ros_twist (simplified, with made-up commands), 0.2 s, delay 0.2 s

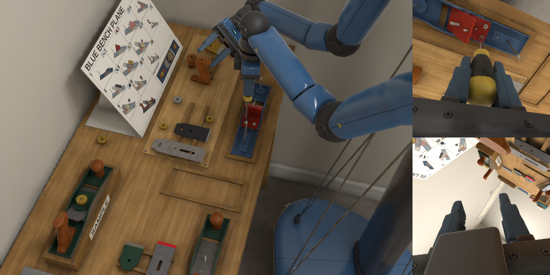R 518 -303 170, 64 73 -25, -66 35 -66, 50. L 393 -170 184, 0 0 -100, 3 100 0, 30. Base. Camera 455 839 1269, 4 -60 -80, -100 -6 0

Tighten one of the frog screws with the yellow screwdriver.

right_twist: {linear: {x: 0.000, y: 0.000, z: 0.000}, angular: {x: 0.00, y: 0.00, z: 0.00}}
right_gripper: {position: 0.050}
left_twist: {linear: {x: 0.002, y: 0.003, z: 0.001}, angular: {x: -0.01, y: 0.00, z: 2.12}}
left_gripper: {position: 0.001}
cmd_vel: {linear: {x: 0.000, y: 0.000}, angular: {z: 0.00}}
